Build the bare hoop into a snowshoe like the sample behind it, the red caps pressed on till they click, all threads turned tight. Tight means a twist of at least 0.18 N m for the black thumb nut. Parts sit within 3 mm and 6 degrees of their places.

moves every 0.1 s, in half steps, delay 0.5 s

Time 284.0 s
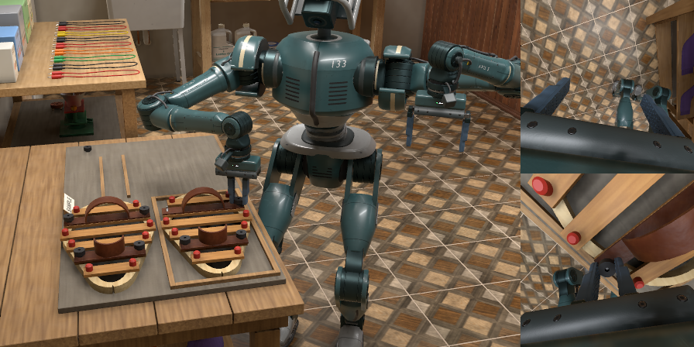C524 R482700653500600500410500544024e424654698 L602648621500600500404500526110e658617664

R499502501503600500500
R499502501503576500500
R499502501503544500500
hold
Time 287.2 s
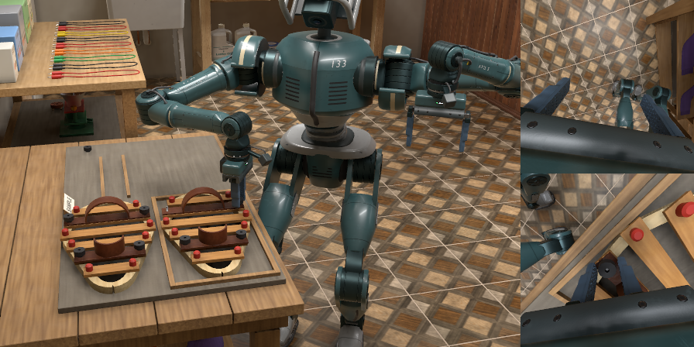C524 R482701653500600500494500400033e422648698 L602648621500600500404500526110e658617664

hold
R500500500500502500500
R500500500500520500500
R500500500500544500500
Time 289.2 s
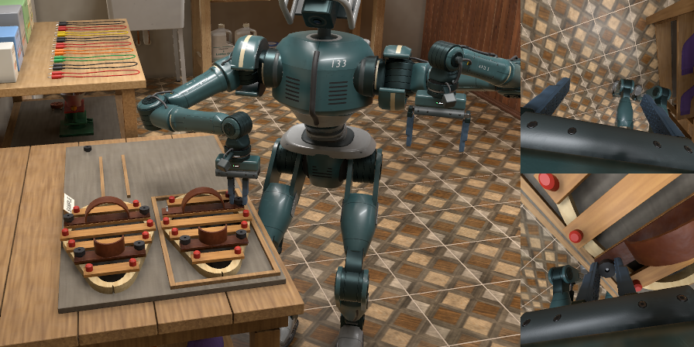C524 R482701653499600500405500530023e424654698 L602648621500600500404500526110e658617664

R500500500500504500511
hold
hold
hold
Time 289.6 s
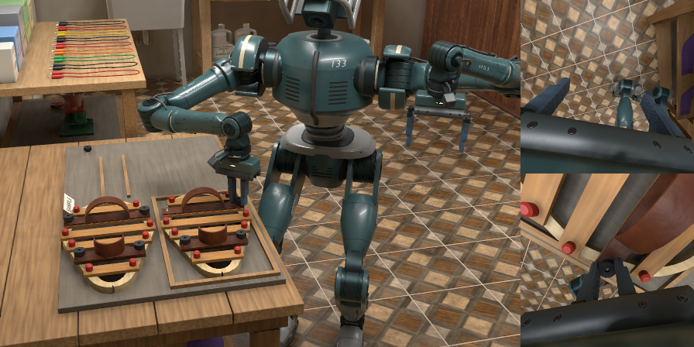C524 R482701653500600500412500547023e424654699 L602648621500600500404500526110e658617664

R500494500
R500476500
R496452504500498500500
R484428515500496500500
R463418530500496500508e467448526
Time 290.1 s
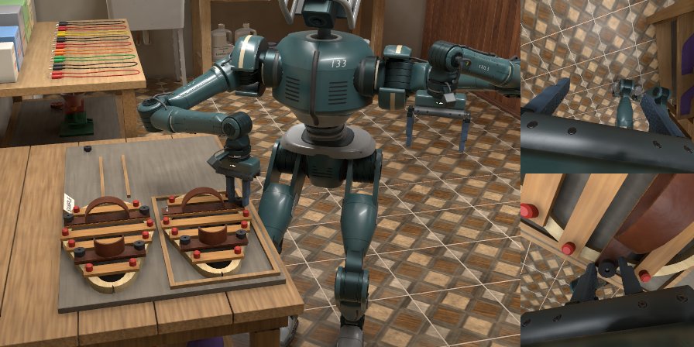C524 R482701653500600500413500548034e424655698 L602648621500600500404500526110e658617664

R435430553500494500500e447444566
R412454573500492500500
R400480584500490500500
R396494585500490500500
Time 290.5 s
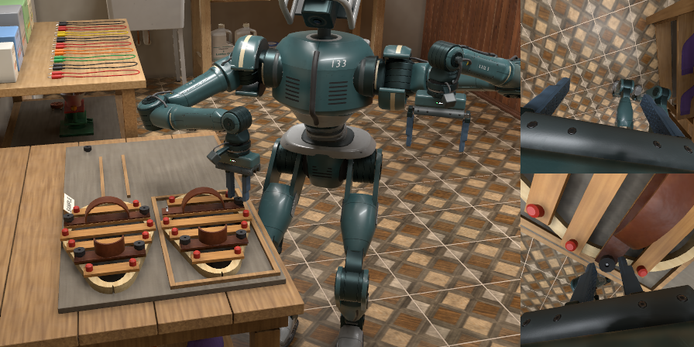C524 R482694654500600500412500548034e422650699 L602648621500600500404500526110e658617664

R396500585501490501500
R397502586501490501500
R396502588501490501500
R395500586501490501500
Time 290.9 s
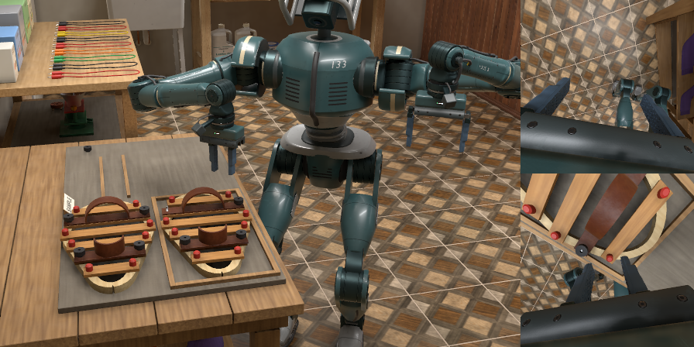C524 R467681667500600499410500544042e411641720 L601648621500600500404500526110e658618664

R395498586501490501500
R395498586501488501500e556446619
R394500589501488501500e559462602
R396500588500488503500e558474583
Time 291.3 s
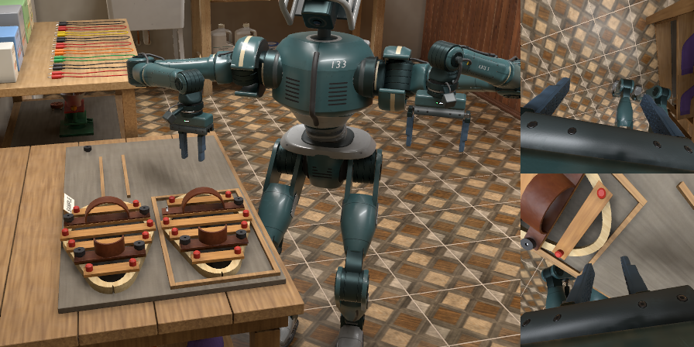C524 R445681686500600500407500537042e409630755 L602648621500600500404500526110e658618664

R399500585501488501500
R397498586501488501500
R396498588501488501500
R399500585501488501500e523498523
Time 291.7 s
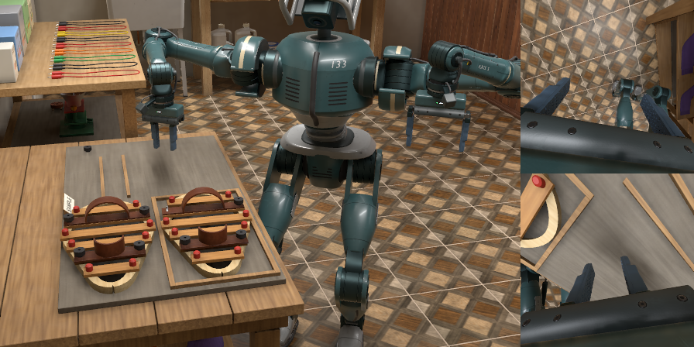C524 R423680705501600500404500529042e421619781 L602648621500600500404500526110e658617664

R399500585500490500500e513506515
R397500586500490500500e504510507
R398500583501490501500e495508497
R398508583501490501500e487510488
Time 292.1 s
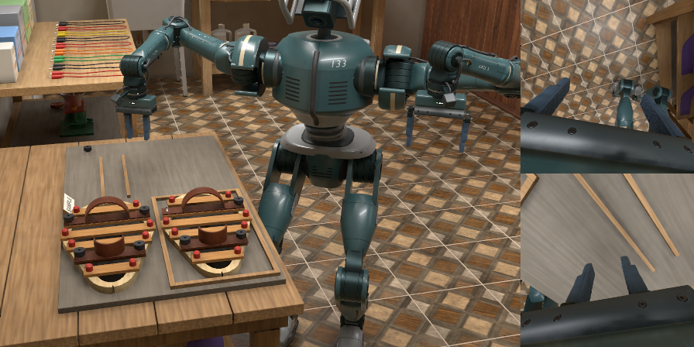C524 R401680724500600500402500521042e431615792 L602648621500600500404500526110e658617664

R399520582501490501500e476518479
R410538573501490501500
R429562555501492501500
R453572537501494501500
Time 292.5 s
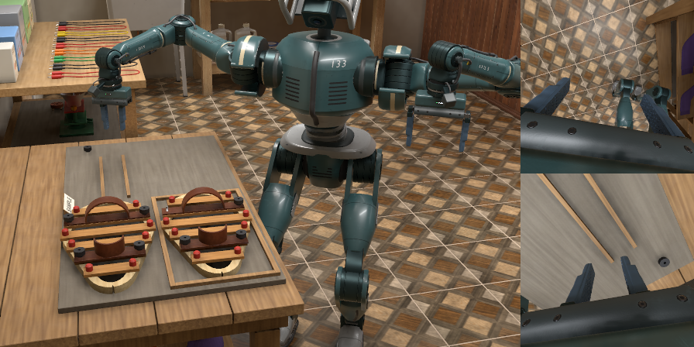C524 R380681743501600500401501514042e432616794 L602648621500600500404500526110e658617664

R475562517
R491542502
R497520497500498503500
hold
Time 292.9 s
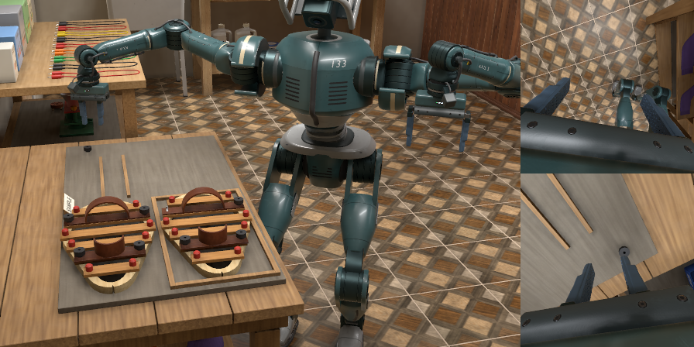C524 R360687760501600500400501508042e426621789 L602648621500600500404500526110e658617664

hold
hold
R501512499
R502522496
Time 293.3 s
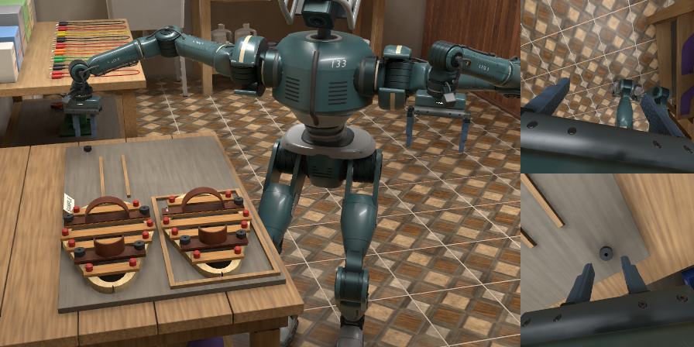C524 R355698764500600500400500506042e424623786 L602648621500600500404500526110e658617664

R502534496e493518495
R500542497
R499538499
R500526500
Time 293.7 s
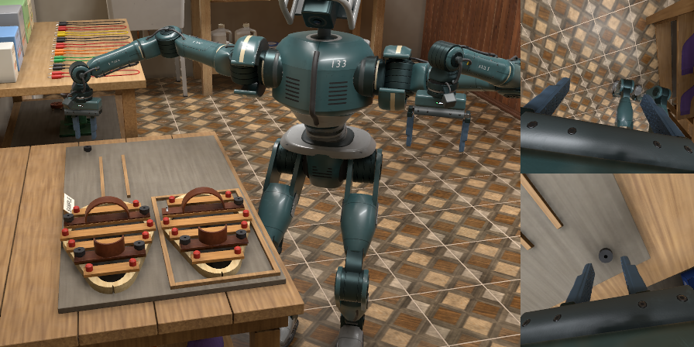C524 R355698764499600500400499505042e424624786 L602648621500600500404500526110e658617664

R500514500
R500504500
hold
R501500501500500500460
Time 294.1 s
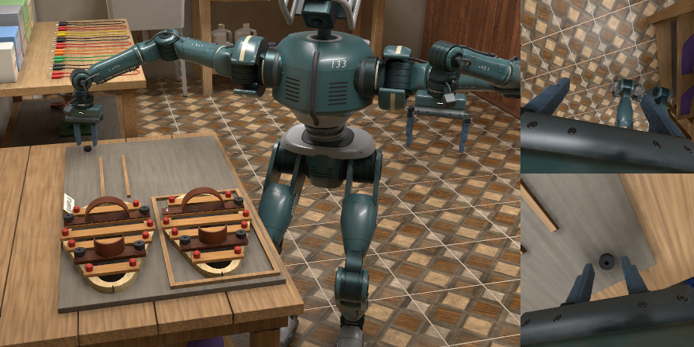C524 R356706763500600500400500505042e422627785 L602648621500600500404500526110e658617664

R500500500500500500460
R500500500500500500460
R500500500500500500467
hold
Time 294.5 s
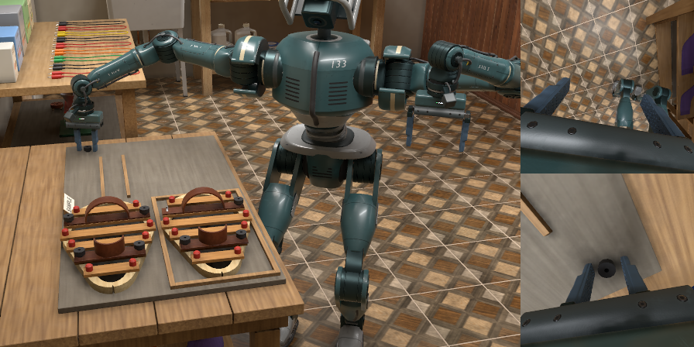C524 R356709763500600500400500505042e422627784 L602648621500600500404500526110e658617664

hold
hold
hold
R500482500
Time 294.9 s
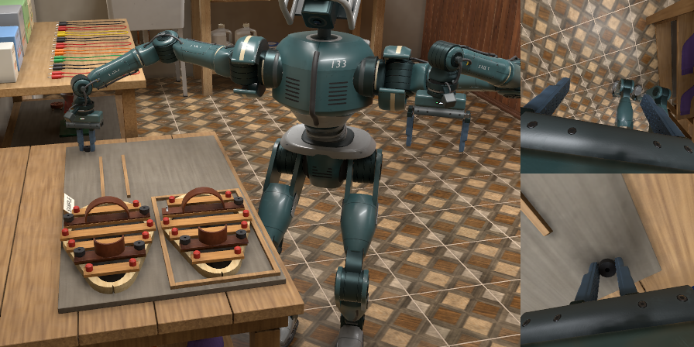C524 R356709763500600500400500505025e422627784 L602648621500600500404500526110e658617664

R503462497501496499500
R512440484501486499500
R525428465500474500500
R545440433500460500500
R562462410499452499500e511490512
R571482396499446499500e503498503
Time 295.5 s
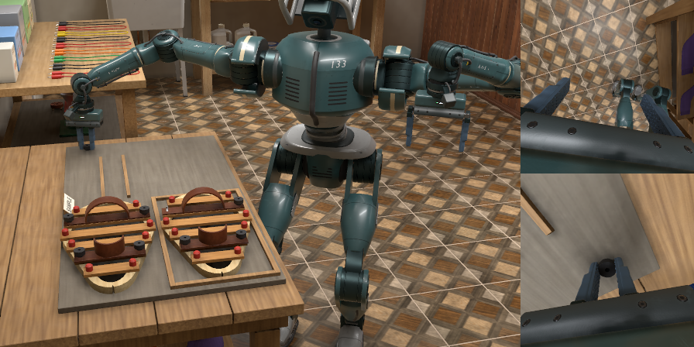C524 R356705763500600500400500504024e423626785 L602648621500600500404500526110e658617664

R574494394499442499500e493502493
R574500394501440499500e485506484
R574502391500436500500
R574502391499434499500
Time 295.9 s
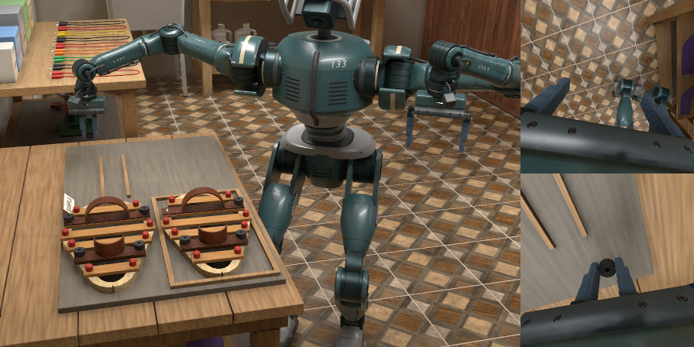C524 R365692750500600500403500477024e426621789 L602648621500600500404500526110e658617664

R574502394499434499500
R575500392499432499500
R575500395500430500500
R575500395500432500500
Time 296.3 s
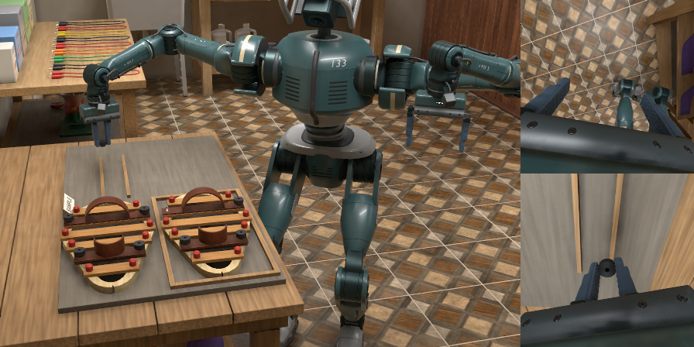C524 R380692727499600500423500436024e423622785 L602648621500600500404500526110e658617664

R575502392500430500500
R575502392499432499500
R575500392499434499500
R572500395500438500500
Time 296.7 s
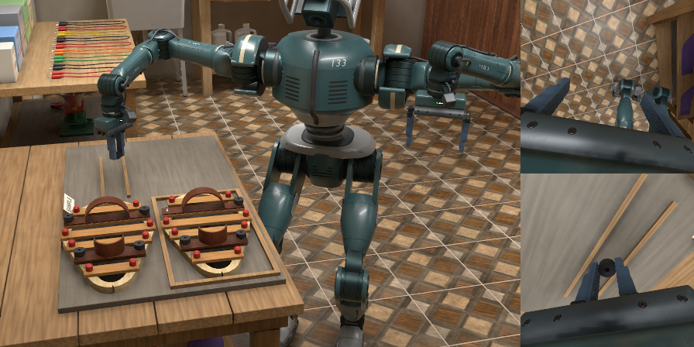C524 R396692704500600500464500407024e416624774 L602648621500600500404500526110e658617664

R574500394500440500500
R575500392500442500500
R574502396499448499500
R568506405499454499500e517514390
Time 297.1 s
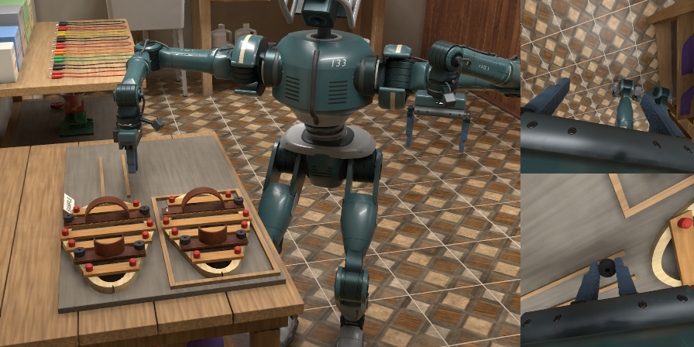C524 R411692680500600500515500401024e409630754 L602648621500600500404500526110e658617664

R558508418500464500500
R540512443499476501500
R524518467497488500500
R509514486499496499500
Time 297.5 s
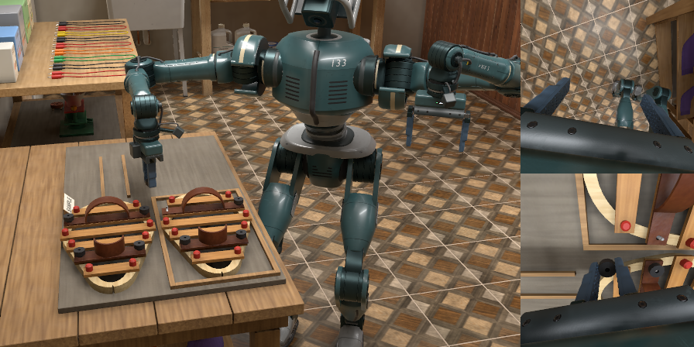C524 R427692657500600500555500417024e409637729 L602648621500600500404500526110e658617664

hold
R500500500500500500500
hold
hold
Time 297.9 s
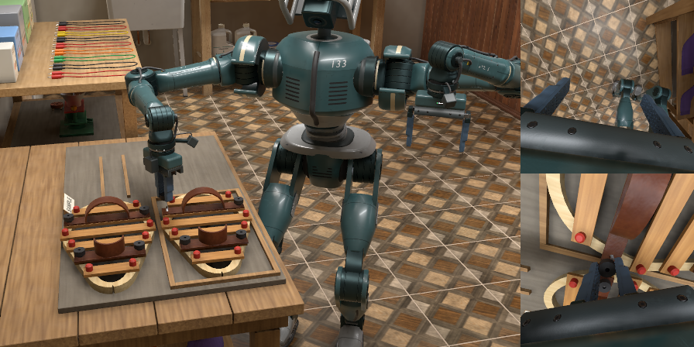C524 R436694644500600500570500429024e412639714 L602648621500600500404500526110e658617664

R500504500
R500506500
R500510500
R500510500
R500512500
R500512500
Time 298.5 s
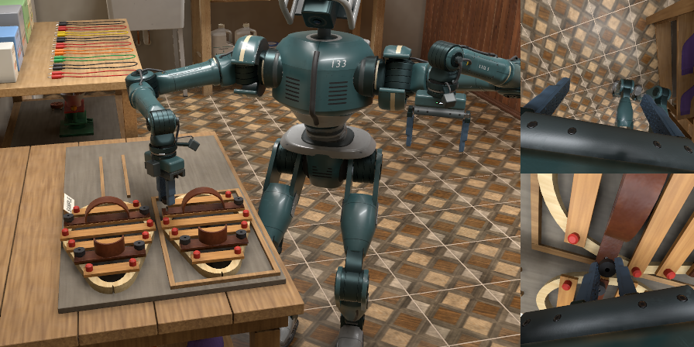C524 R436695643500600500571500430024e413639714 L602648621500600500404500526110e658617664

R500512500
R500510500
R500506500
hold
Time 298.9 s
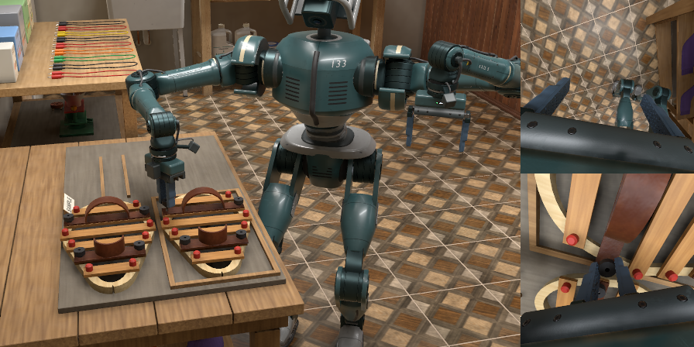C524 R436697643500600500571500429024e413640714 L602648621500600500404500526110e658617664

R500500500
hold
R500500500500504500500
R500500500500524500500
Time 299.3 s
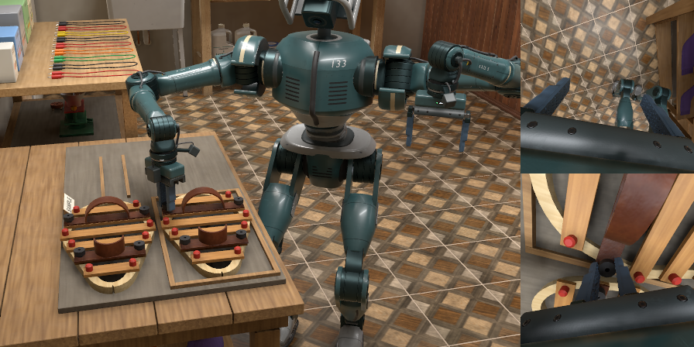C524 R436700643500600500571500429024e413641714 L602648621500600500404500526110e658617664

R500500500500550500500
R501500499500582500500
R501500499501608499500
R501500499501618499500
R501500499501620499500
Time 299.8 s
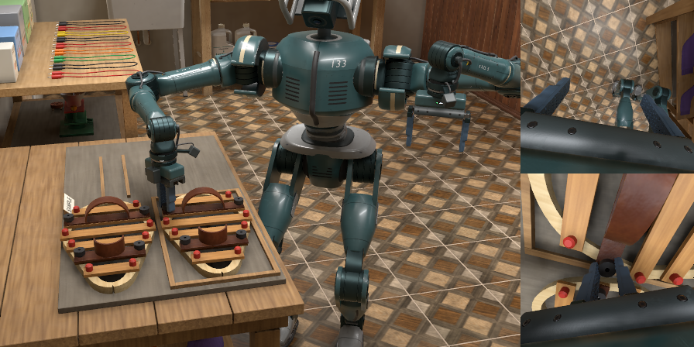C524 R436700643500600500565500424024e413641714 L602648621500600500404500526110e658617664

R500500497501620499500
R500500497501618499500e500496497
R499500499503620500500
R499500499503620500500
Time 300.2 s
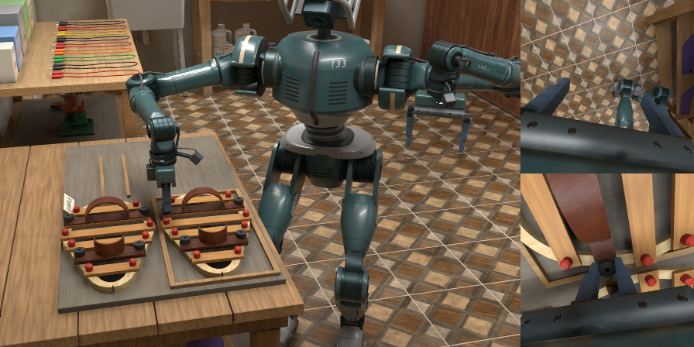C524 R436700643500600500499500400024e413642714 L602648621500600500404500526110e658617664

R499500499501620499500
R499500499501618499500
R499502499501618499500
R499502499501622499500
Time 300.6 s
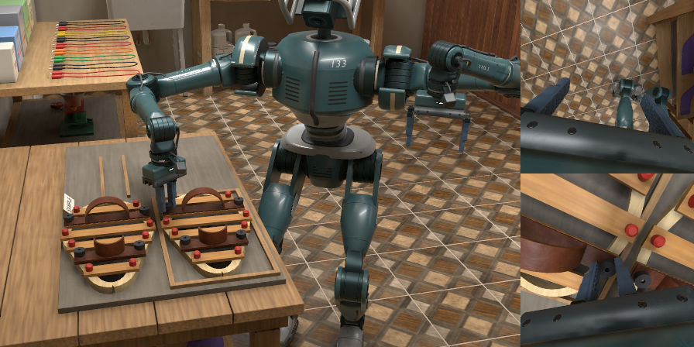C524 R436700643500600500422500438024e413642714 L602648621500600500404500526110e658617664

R499502501501620499500
R499502501501618499500
R499502501501620499500
R499502501501616499500e500500500
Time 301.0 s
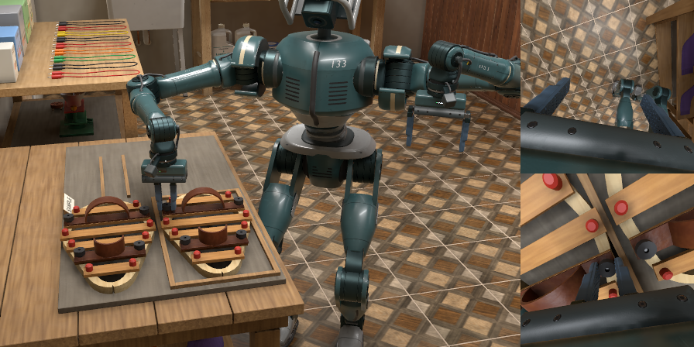C524 R436700643500600500402500522024e413644713 L602648621500600500404500526110e658617664

R500502500501588499500
R500502500501558499500
R500502500501544499500
R500502500500540500500
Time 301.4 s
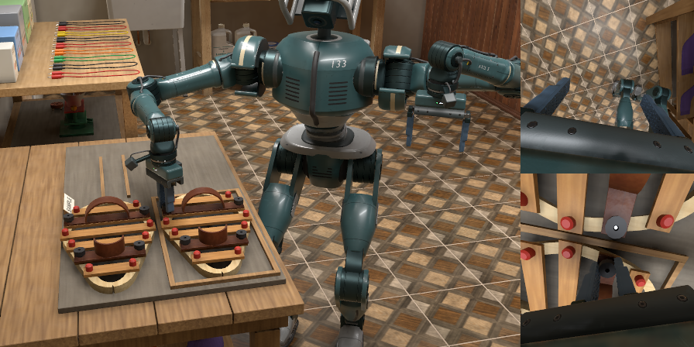C524 R436700643500600500455500589023e413645714 L602648621500600500404500526110e658617664

R500502500500538500500
R500502500501544499500
R500502500501572499500
R501502501501598499500
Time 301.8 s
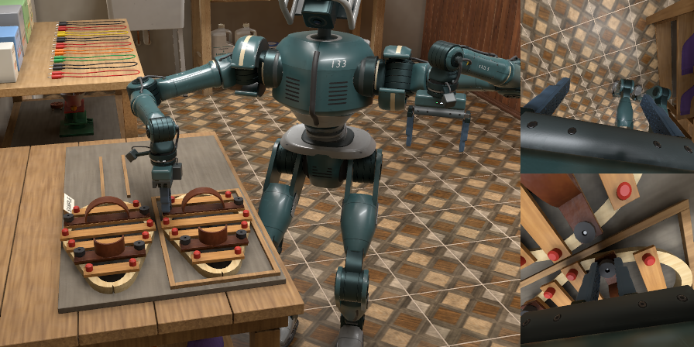C524 R436700643500600500506500600023e413645714 L602648621500600500404500526110e658617664

R501502501503592500500
R500502500501568499500
R500502500501536499500
hold
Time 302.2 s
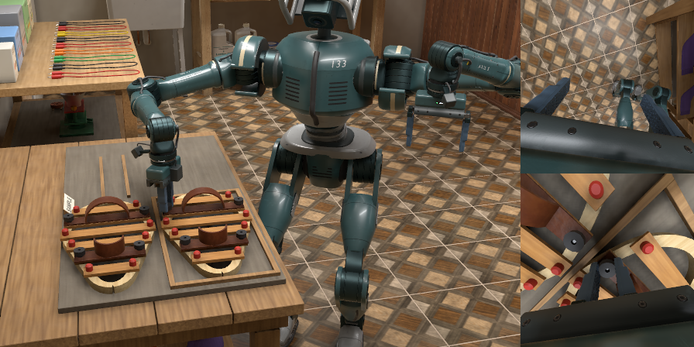C524 R436700643500600500543500590023e413646714 L602648621500600500404500526110e658617664

R500502500501502499500
hold
R500502500501500499510
hold
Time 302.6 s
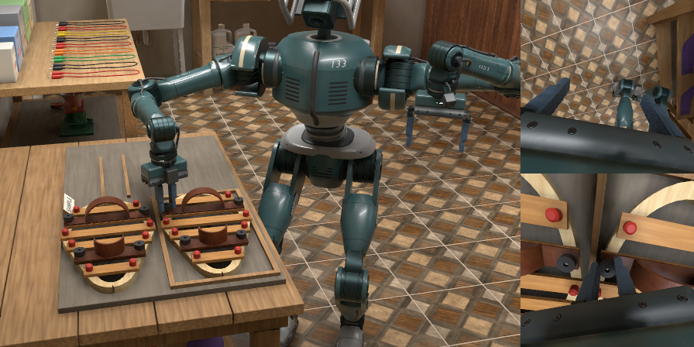C524 R436700643500600499582501557023e414647714 L602648621500600500404500526110e658617664

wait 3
R500500500
R500498500500496500500
R500498500500476500500
R501500499500448500500
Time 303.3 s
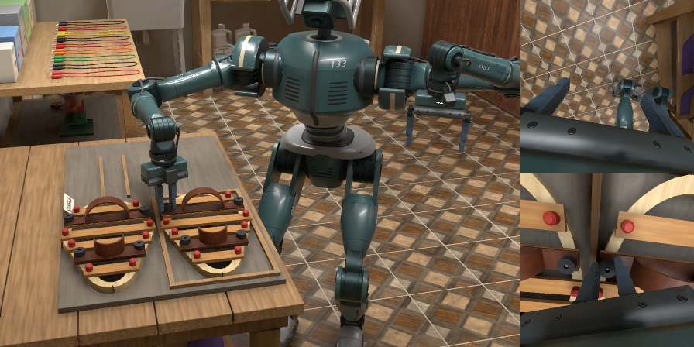C524 R436700643500600499583501557026e414647714 L602648621500600500404500526110e658617664

R501500499500418500500
R501500499499394501500e497486500
R500500500499382501500
R500500500497380500500
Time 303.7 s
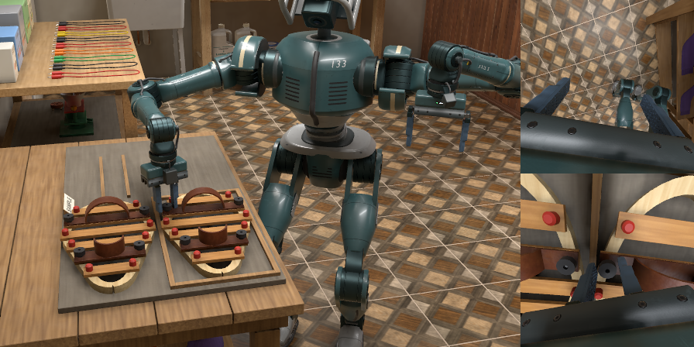C524 R436700643500600500580500559033e414647714 L602648621500600500404500526110e658617664

R500500500499380499500
R500500500499380501500
R500500500499380501500
R500500500499378501500
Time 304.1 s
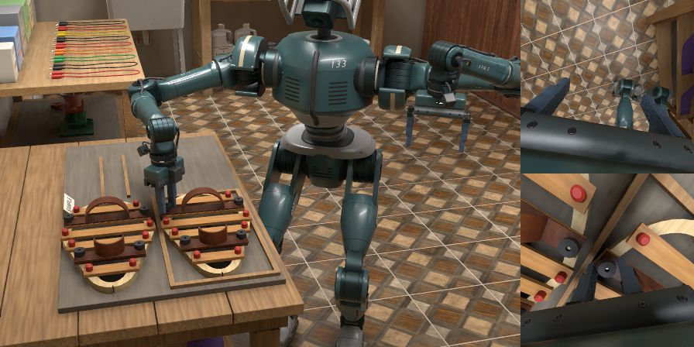C524 R436700643500600500528500596033e413645714 L602648621500600500404500526110e658617664

R500500500499380501500
R500500500500382500500
R500500500500380500500
R500500500497380500500
